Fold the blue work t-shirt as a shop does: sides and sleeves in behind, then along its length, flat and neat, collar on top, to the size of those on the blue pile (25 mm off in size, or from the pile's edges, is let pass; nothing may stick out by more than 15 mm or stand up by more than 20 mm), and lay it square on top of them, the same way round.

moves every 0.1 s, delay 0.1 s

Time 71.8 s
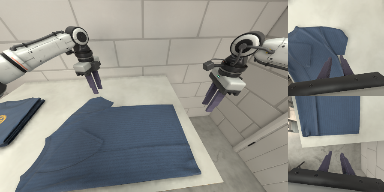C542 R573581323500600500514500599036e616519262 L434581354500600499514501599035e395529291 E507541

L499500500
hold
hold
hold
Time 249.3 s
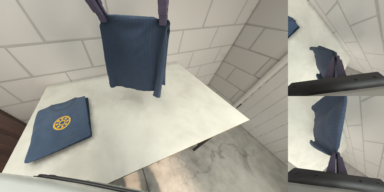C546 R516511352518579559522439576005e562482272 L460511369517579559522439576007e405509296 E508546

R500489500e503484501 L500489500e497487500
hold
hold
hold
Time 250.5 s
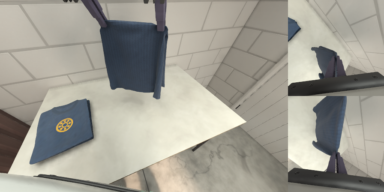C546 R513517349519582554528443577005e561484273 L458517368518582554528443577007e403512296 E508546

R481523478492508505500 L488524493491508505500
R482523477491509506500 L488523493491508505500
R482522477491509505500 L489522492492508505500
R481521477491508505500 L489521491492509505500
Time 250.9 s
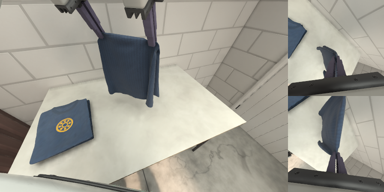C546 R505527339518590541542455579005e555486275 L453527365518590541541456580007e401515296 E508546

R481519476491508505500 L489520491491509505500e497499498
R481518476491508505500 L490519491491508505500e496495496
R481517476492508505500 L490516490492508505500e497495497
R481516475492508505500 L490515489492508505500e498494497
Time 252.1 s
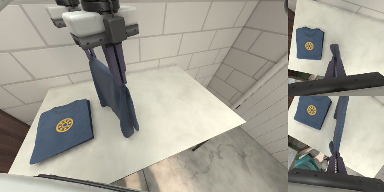C546 R478544303499600502576500565005e549491278 L441544349498600502576500565007e400506292 E508546

R474504461494508510500 L493503474494508509500e498489494
R475503461494508510500 L494503474493508509500e500489495
R476503463493509509500 L495503474493508509500e501487494
R477503465493509509500 L496503475493509510500e502485493
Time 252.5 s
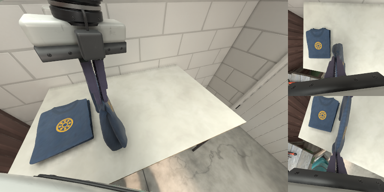C546 R467546286484599494583516554005e551491278 L438546337484599494582517554007e400501289 E508546

R479503469493508510500 L496503478494509510500e504484494
R483504472493508510500 L497504480494508509500e506485495
R486505478493509510500 L498505484493508509500e510487498
R490506484494508509500e514512507 L499506488493508509500e512489500
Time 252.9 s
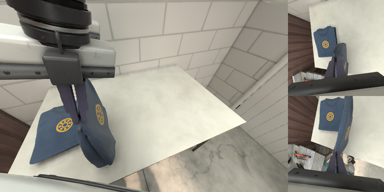C546 R460547275471595488585531543005e553492279 L437547329471595489585531543007e401496288 E508546

R498509492495506507500e516515509 L503509494495507507500e514490502
R506513499496504505500 L508512501497505505500e517492504
R517518506498502503500 L518517506e523494508
R527521511 L527521511e527500513
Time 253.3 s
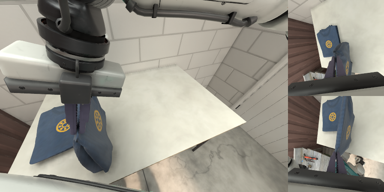C546 R462553273461591485585542533005e563499283 L441553328461591485585542533007e410491289 E508546

R532520512500500499500 L531520513500500498500e526505514
R532517512501500497500 L531517512501500497500
R530514512502500495500 L530514512502500496500
R530512512502500495500 L531513512502500496500
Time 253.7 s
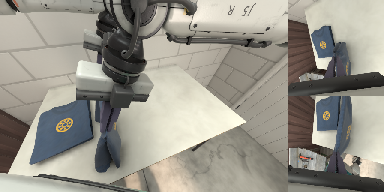C546 R474560278462592486585540533005e573503283 L452560333463592486586540533007e419493294 E508546

R531513512501500495500 L531513512502500496500
R531514512501500496500 L531514512502500496500e520507507
R530516511502500495500 L529516511502500495500e518507506
R529517511502501494500 L528517511502500495500e516509506
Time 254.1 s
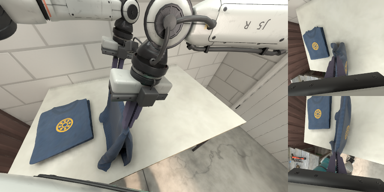C546 R489567284470595488588533534005e583506281 L467567339470595488588533534007e430498299 E508546

R528519510502500494500 L528519511502501494500e514511506
R528520510502500494500 L528520511503501494500
R527521510502500494500 L527521510503500494500
R526521510502500495500 L525521510502500494500
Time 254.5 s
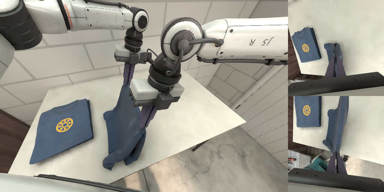C546 R501576288478597491591524535005e589508280 L480576343478597491591524535007e437503302 E508546

R525522510502500495500 L524522510502500495500
R524524510502500494500 L524524510503500495500
R523525509502500494500 L524525509503500494500
R523525509503500494500 L523525509503500494500
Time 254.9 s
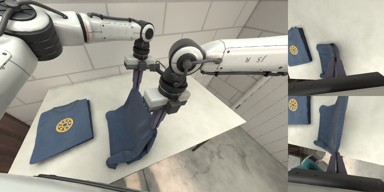C546 R511587292486599494592516536004e594512279 L490587347485599494592516536007e442511304 E508546

R523526508503500494500 L523526509502500494500
R522526508502500495500e504505499 L522526509502500494500
R521526509502501495500 L521527509503500494500
R521526509503501494500 L521527508503500494500
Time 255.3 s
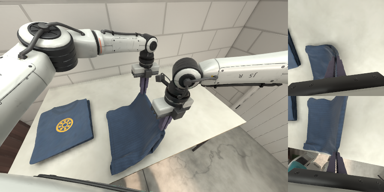C546 R521599296493600497593507536004e596515278 L500598351494600497593507536007e447519306 E508546

R521527508503500493500 L521527508503501494500
R521527507502500494500 L521527509503501494500
R520528507502500494500 L521527508503500494500
R520528508503500494500 L520528508503500494500e510517499
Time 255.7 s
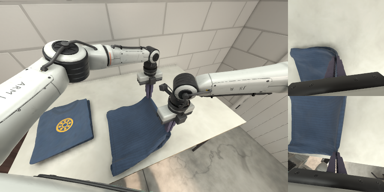C546 R530611300503600501593497536004e597519279 L509611355502600501593497536007e452528306 E508546

R519528508503500495500 L520528508502500494500e514518498
R519528507502500495500 L519529508502500495500
R520528507502500495500 L520529508502500495500
R520527508502500495500 L520527508503500494500
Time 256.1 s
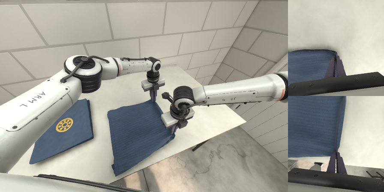C546 R539623303510599504593489536004e597524280 L518623358510599503593489536007e459537304 E508546

R517522507502500495500 L516522506503500495500
R512516504502500496500 L512515505502500496500
R507508502501500497500 L507508503
Re496497502 L503503501501500499500
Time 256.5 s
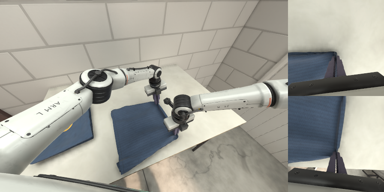C546 R544630305516599506592483535004e596528280 L523630360516599506592483535007e464544302 E508546

L501500501501500499500
hold
hold
hold
R500500500500500500532 L500500500500500500529
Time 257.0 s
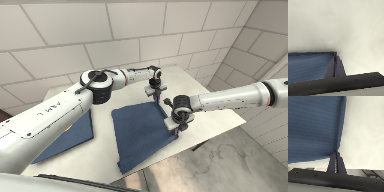C546 R545630305516598506592483535004e596527281 L523630360516598506592482535007e463544303 E508546

hold
hold
hold
hold
hold
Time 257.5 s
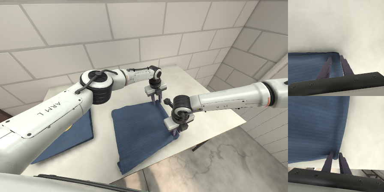C546 R545630305516598506592483535036e596527281 L523630360516598507592482535036e463544303 E508546

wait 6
L500501500
hold
hold
hold
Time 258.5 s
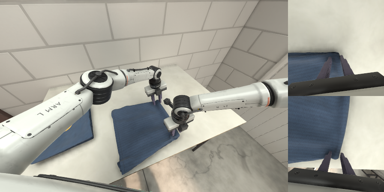C546 R545630305516598506592483535036e596527281 L523631360516598506592482535036e463544302 E508546

R500490500500500501503 L500490500500500501504
R499479500500500502510 L500479500499500502510
R499470500499500503500 L499469499499499502500
R498465499499500503511 L497464498498499503512
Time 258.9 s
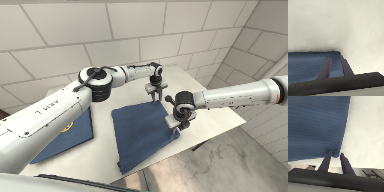C546 R544622305514599506592485535045e599523278 L523623360514599506592484536039e463539303 E508546

R495464500498499504500 L490464498498499504500
R493467501498499504500e504492495 L485467496498499505500e492474503
R491470504498499504500e503486495 L477469495498499505500
R490473504498499505500 L469472493498499505500
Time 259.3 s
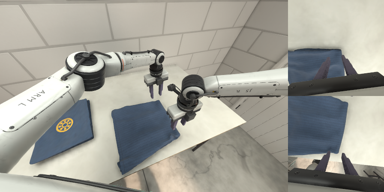C546 R541608306508600503593492537047e602517275 L517608359508600504592492537048e458528305 E508546

R487474506498499505500 L460475492497499505500
R485478507498499504503 L457478491497499504500
R487484506498499503500 L462484492498499503500e467481501
R490490504499499503500 L471490494498499503500
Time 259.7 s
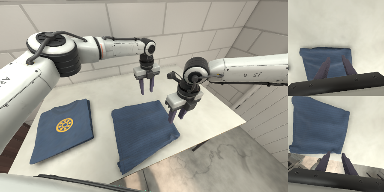C546 R536598308501600501592499539050e601513275 L500598355502600501592498539048e442519306 E508546

R495496502 L485495496
R499500501 L496499499
hold
hold
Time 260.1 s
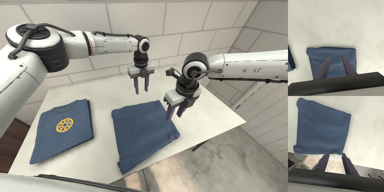C546 R534597309500600501592500539050e600513275 L496597354500600500592500540048e440518306 E508546

R500500500
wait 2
B500500501
B500500505
B500500510
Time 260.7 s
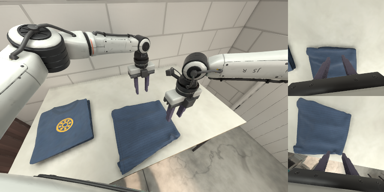C546 R534597309500600501592500539050e600513275 L496597354500600500592500540048e440518306 E508546

L499500500 B500500516
B500500521
R499500500 L499500500 B500500527
B500500532
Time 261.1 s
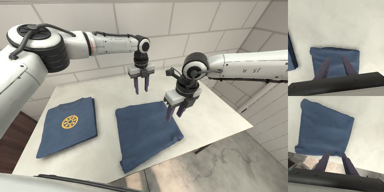C546 R534597309500600501592500539050e600513275 L496597354500600500592500540048e439518306 E508546

B500500537
B500500541
L499500500 B500500546
B500500551
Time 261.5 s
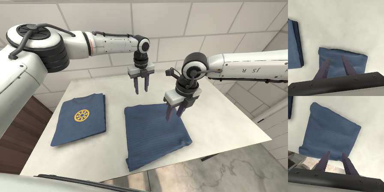C546 R534597309500600501592500539050e600513275 L495597354500600500592500540048e439518306 E508546

B500500555
B500500559
B500500563
R499500501 B500500566
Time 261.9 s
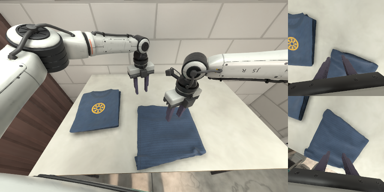C546 R534597309500600500592500539050e600513276 L495597354500600500592500540048e439518306 E508546

B500500569
B500500573
B500500576
L499500500 B500500578
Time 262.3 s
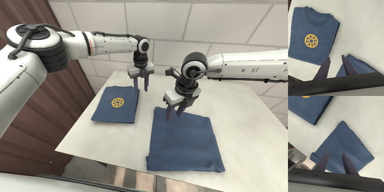C546 R534597309500600500592500539050e600513276 L495597354500600500592500540048e439518306 E508546

B500500579
B500500581
B500500583
R500499500500499500500 B500500584
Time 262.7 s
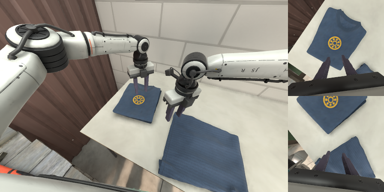C546 R534597309500600500592500539050e600513276 L495597354500600500592500540048e439518306 E508546

B500500585
R500500500500500500500 B500500585
B500500585
R500500499 B500500584
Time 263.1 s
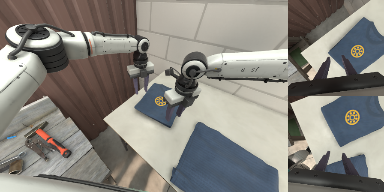C546 R534597309500600500592500540050e600513276 L495597354500600500592500540048e439518306 E508546

B500500584
B500500583
B500500582
B500500580
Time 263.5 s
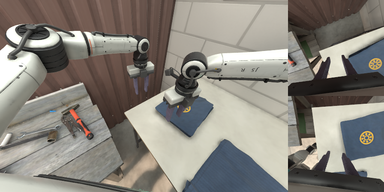C546 R534597309500600500592500540050e600513276 L495597354500600500592500540048e439518306 E508546

B500500578
B500500575
B500500573
B500500570
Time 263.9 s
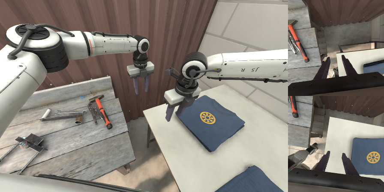C546 R534597309500600500592500540050e600513276 L495597354500600500592500540048e439518306 E508546

B500500566
B500500563
B500500559
B500500555
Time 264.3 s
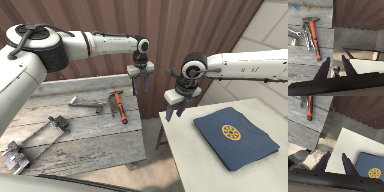C546 R534597309500600500592500540050e600513276 L495597354500600500592500540048e439518306 E508546

L501500500 B500500551
B500500547
R501500500 B500500542
B500500537
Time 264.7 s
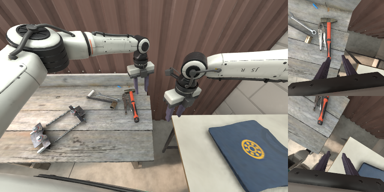C546 R534597309500600500592500540050e600513276 L495597354500600500592500540048e439518306 E508546

B500500532
B500500526
L501500500 B500500521
B500500516
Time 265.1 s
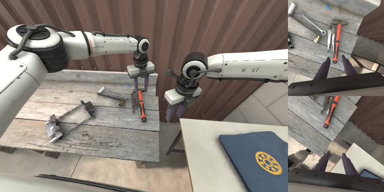C546 R534597309500600500592500540050e600513276 L496597354500600500592500540048e439518306 E508546

R501500499 B500500511
B500500506
B496500502
B484500500
